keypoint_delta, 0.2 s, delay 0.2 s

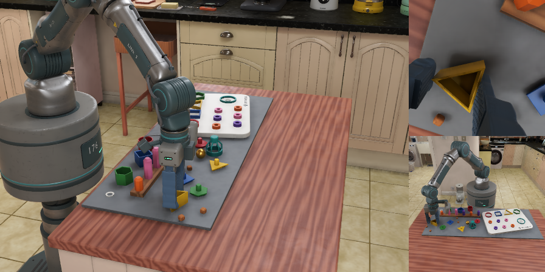R -70 634 986, 0 100 0, 19 0 98, 48. Base. Camera 669, 0 44 90, 100 0 0

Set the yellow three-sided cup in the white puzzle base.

R502470519502500505497499496 B500500500
